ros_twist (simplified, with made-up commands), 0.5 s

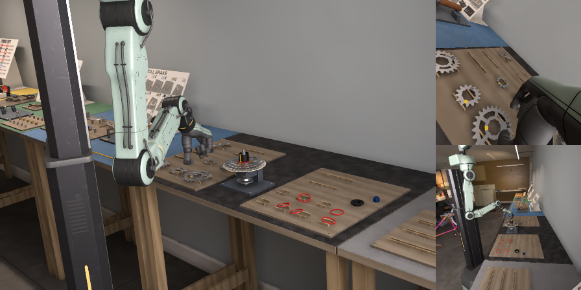R 293 325 62, 0 0 -100, 71 70 1, 30, tips 22 22 130, 22 91 132, 8 53 89, -13 48 80. Base. Camera -66 -1510 691, 22 93 -29, 96 -26 -8

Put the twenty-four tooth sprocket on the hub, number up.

twist: {linear: {x: 0.000, y: 0.000, z: -0.053}, angular: {x: -0.01, y: 0.01, z: 0.00}}
gripper: {position: 0.031}
thumb: {thumb_x: 0.000, thumb_y: 0.000, thumb_z: 0.000}
index: {index_x: 0.000, index_y: 0.000, index_z: 0.000}
middle: {middle_x: 0.000, middle_y: 0.000, middle_z: 0.000}
ring: {ring_x: 0.000, ring_y: 0.000, ring_z: 0.000}
cmd_vel: {linear: {x: 0.000, y: 0.000}, angular: {z: 0.000}}
